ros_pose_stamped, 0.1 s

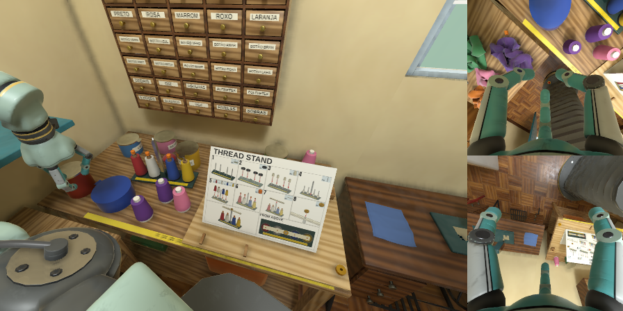R 338 -340 1404, -1 0 -100, 0 100 0, 142, tips 0 -82 147, 71 41 147, -71 41 147. L 145 606 1157, 3 17 -99, 100 0 3, 40, tips 0 28 147, 24 -14 146, -24 -14 146. Base. Camera 93 46 1537, 63 43 -65, 57 -82 0
right_pose: {position: {x: 0.3382, y: -0.3396, z: 1.4037}, orientation: {x: 0.000, y: -1.000, z: -0.001, w: 0.003}}
right_gripper: {position: 0.1421}
right_thumb: {thumb_x: 0.0000, thumb_y: -0.0818, thumb_z: 0.1467}
right_index: {index_x: 0.0707, index_y: 0.0408, index_z: 0.1467}
right_middle: {middle_x: -0.0707, middle_y: 0.0408, middle_z: 0.1467}
left_pose: {position: {x: 0.1451, y: 0.6060, z: 1.1569}, orientation: {x: -0.705, y: -0.704, z: -0.069, w: 0.049}}
left_gripper: {position: 0.0397}
left_thumb: {thumb_x: 0.0000, thumb_y: 0.0282, thumb_z: 0.1465}
left_index: {index_x: 0.0244, index_y: -0.0141, index_z: 0.1461}
left_middle: {middle_x: -0.0236, middle_y: -0.0136, middle_z: 0.1464}
base: {forward: 0.0000, left: 0.0000, turn_left: 0.000}

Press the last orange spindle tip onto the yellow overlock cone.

right_pose: {position: {x: 0.3376, y: -0.3385, z: 1.4042}, orientation: {x: 0.000, y: -1.000, z: 0.000, w: 0.001}}
right_middle: {middle_x: -0.0707, middle_y: 0.0408, middle_z: 0.1468}
left_pose: {position: {x: 0.1447, y: 0.6068, z: 1.1565}, orientation: {x: -0.705, y: -0.704, z: -0.069, w: 0.049}}
left_gripper: {position: 0.0402}
left_thumb: {thumb_x: 0.0000, thumb_y: 0.0283, thumb_z: 0.1465}
left_index: {index_x: 0.0244, index_y: -0.0142, index_z: 0.1461}
left_middle: {middle_x: -0.0244, middle_y: -0.0142, middle_z: 0.1465}
base: {forward: 0.0257, left: -0.0128, turn_left: 0.090}
